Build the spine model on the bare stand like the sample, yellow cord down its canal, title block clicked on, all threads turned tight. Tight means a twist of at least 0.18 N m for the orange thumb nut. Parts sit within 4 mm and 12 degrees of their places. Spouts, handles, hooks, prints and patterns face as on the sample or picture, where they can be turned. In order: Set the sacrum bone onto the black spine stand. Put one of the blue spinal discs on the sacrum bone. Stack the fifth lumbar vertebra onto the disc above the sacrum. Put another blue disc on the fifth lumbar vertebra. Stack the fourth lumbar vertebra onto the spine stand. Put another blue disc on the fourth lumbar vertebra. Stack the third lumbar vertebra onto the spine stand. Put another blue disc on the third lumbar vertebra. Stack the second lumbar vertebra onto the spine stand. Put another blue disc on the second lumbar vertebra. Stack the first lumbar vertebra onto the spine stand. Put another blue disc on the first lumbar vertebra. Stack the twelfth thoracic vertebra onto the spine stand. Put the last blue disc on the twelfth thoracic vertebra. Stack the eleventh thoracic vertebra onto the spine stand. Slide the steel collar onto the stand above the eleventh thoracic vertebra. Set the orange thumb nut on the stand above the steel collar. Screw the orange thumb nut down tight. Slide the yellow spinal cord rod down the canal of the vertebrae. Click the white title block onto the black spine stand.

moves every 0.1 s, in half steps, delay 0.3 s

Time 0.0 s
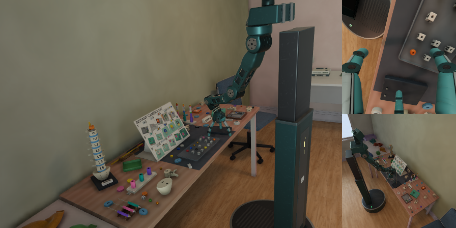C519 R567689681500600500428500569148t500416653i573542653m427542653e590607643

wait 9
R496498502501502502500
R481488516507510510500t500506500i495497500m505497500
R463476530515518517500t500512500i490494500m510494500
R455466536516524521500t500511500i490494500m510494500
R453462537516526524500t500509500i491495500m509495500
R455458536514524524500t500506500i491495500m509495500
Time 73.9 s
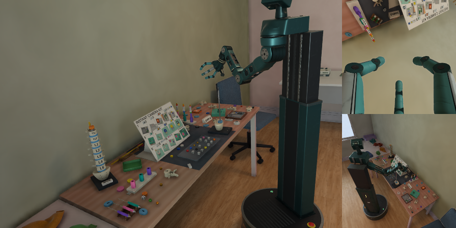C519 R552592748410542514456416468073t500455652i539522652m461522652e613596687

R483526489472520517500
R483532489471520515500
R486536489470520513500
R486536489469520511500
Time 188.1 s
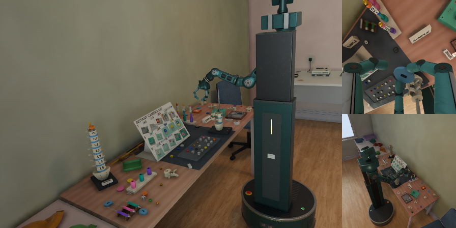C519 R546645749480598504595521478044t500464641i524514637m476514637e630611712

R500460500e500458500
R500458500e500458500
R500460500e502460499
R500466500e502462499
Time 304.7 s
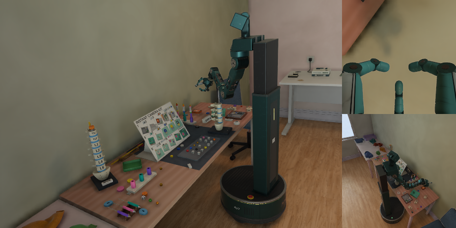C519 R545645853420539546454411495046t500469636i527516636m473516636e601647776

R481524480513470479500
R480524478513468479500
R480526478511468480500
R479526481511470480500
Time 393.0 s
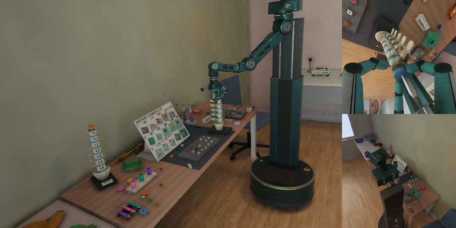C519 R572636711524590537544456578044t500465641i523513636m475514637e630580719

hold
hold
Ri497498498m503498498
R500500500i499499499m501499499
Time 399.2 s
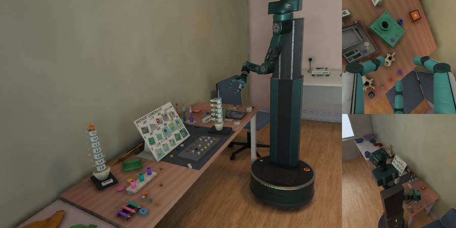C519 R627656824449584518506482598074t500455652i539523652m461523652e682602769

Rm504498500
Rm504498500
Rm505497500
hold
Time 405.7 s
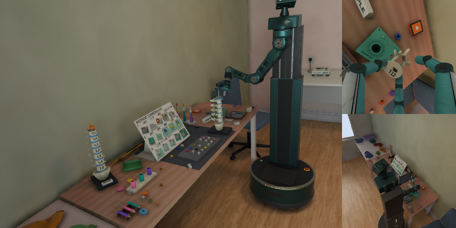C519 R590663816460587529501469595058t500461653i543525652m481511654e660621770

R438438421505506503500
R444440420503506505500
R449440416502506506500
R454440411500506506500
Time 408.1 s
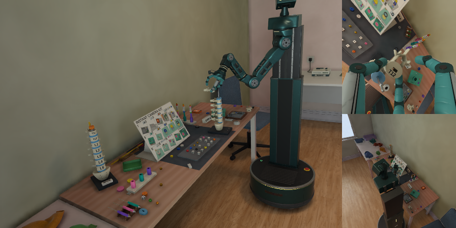C519 R564617720452583528524482595058t500461653i543525652m481511654e639616726

R500472500e498472501
R500456500e498458501
R500450500e496452501
R500450500e496452501
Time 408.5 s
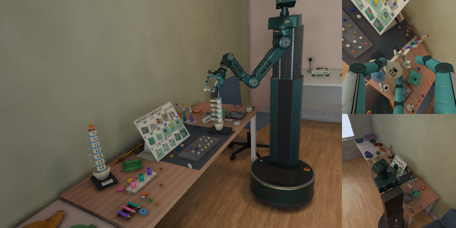C519 R564616720452583528524482595058t500461653i543525652m481511654e639615726

R500462500e502458501
R500478500e506472500
hold
hold
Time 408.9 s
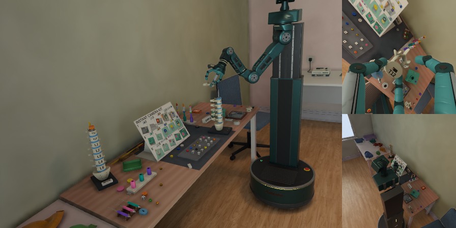C519 R564607720452583528524482595058t500461653i543525652m481511654e638606726

hold
hold
R506498498
R524500490500498500500
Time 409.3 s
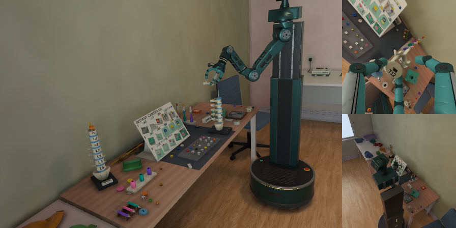C519 R564604720452583528524482595058t500461653i543525652m481511654e639603726

R543502482
R546504480
R539508483502500499500
R526512489
R515514496
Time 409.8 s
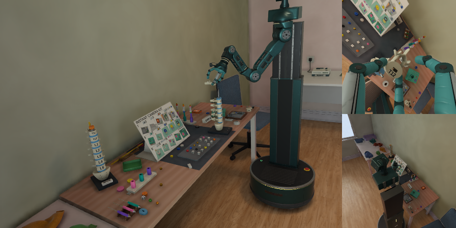C519 R568604718452583527523482596058t500461653i543525652m481511654e641604725

R506514498
R500512500
R500510500
R500508500
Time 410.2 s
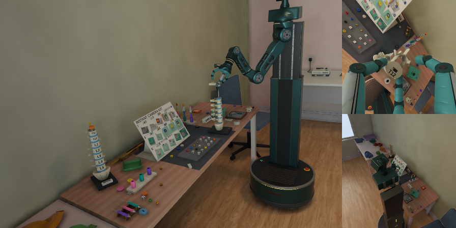C519 R574607716452583528523481595058t500461653i543525652m481511654e646608724

R500506500
R500506500
hold
hold
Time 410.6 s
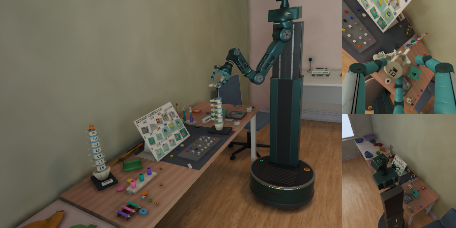C519 R574609716452583528523481595058t500461653i543525652m481511654e647609724

hold
R500512500
R499522498
R500524500
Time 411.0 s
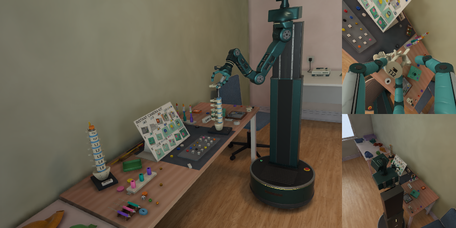C519 R574610716452583528523481595058t500461653i543525652m481511654e648609724

R500518500
R500512500
R502506499
R502502499
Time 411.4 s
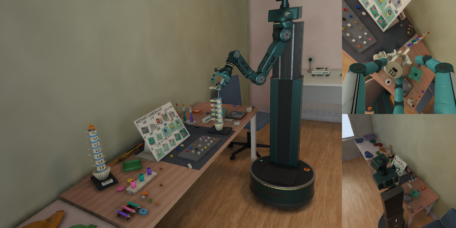C519 R574613716452583528523481595058t500461653i543525652m481511654e650610725

R498502501
R500502500
R502502499
R504504499
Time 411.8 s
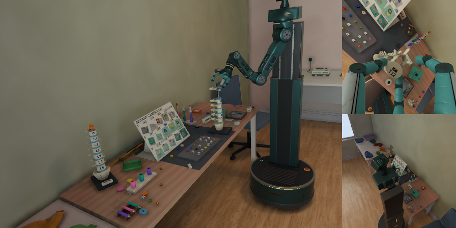C519 R574615716452583528523481595058t500461653i543525652m481511654e651611725

R500508500
hold
hold
hold
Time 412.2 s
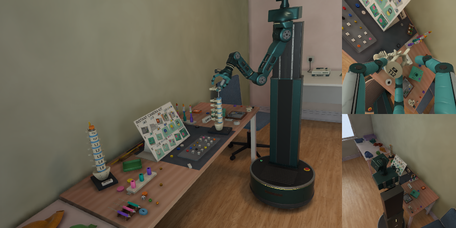C519 R574616716452583528523481595058t500461653i543525652m481511654e651612725

R500512500
R500526500
R500538500
R500540500
R502536499
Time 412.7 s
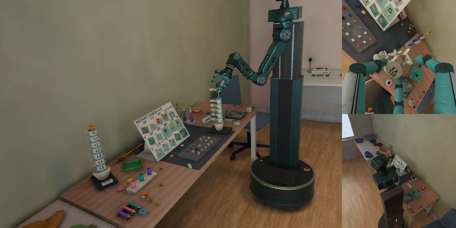C519 R574617716452583528523481595058t500461653i543525652m481511654e652612725

R502528499
R500522500
R500516500
hold
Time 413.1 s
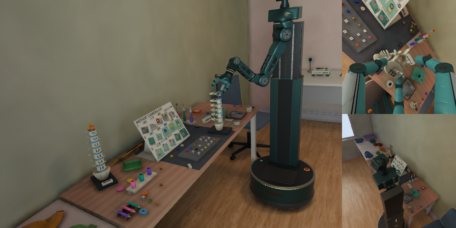C519 R574625716452583528523481595058t500461653i543525652m481511654e657615726

hold
hold
Rt500501500m501499499
Rt500499500m501500500
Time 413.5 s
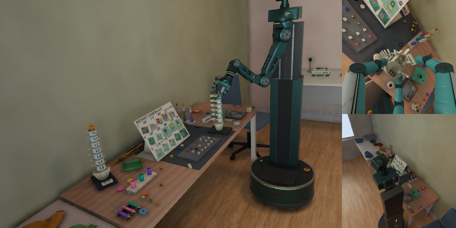C519 R574629716452583528523481595058t500461653i543525652m481511654e659616727

Ri501501500m499500500
Rt500499500i502501500m499500500
Rt500499500i503502500m499501500
Rt500497500i503502500m496502501
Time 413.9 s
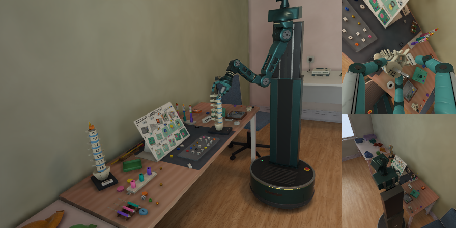C519 R574629716452583528523481595060t500459653i543525652m480512654e659616727

Rt500492500i503502500m486508501
Rt500492499i501501500m482510499
Rt500493499i499500500m483510498
Rm488507498
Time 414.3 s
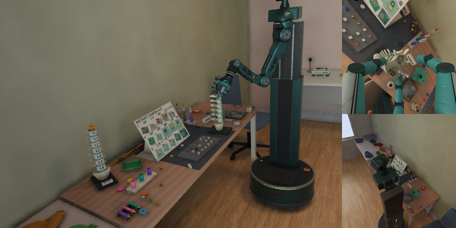C519 R574629716452583528523481595064t500457653i546526652m478513654e659616727

Rt500498500
Rm496502499
R500498500
hold
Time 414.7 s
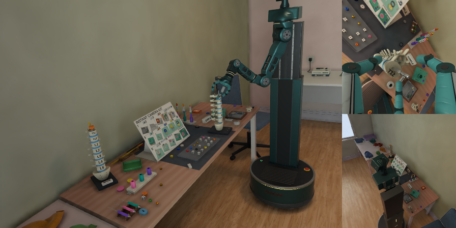C519 R574629716452583528523481595086t500448652i546527652m458524653e659616727

Rm499501500
R500498500
R500496500
R500492500
R500486500
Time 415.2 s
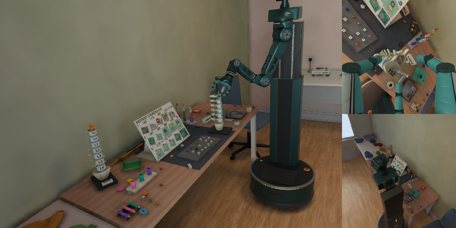C519 R574628716452583528523481595088t500448652i546527652m455526652e659615727

R500478500
R500472500
R500466500
R500472500
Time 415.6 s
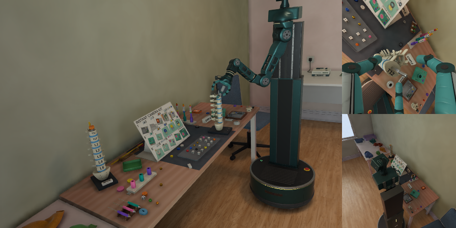C519 R574627716452583528523481595088t500448652i546527652m455526652e658615726

R500484500
hold
hold
hold
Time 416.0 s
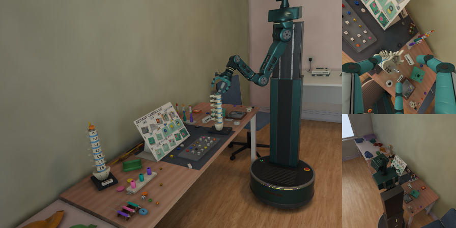C519 R574621716452583528523481595088t500448652i546527652m455526652e654613726

R511478487499500498500t500506500i495497500m505497500
R522456474498500494500t500511496i490494497m510494495
R530446463499500490500t500512493i490494494m510494493
R532454465501500489500t500511489i490494490m510494489
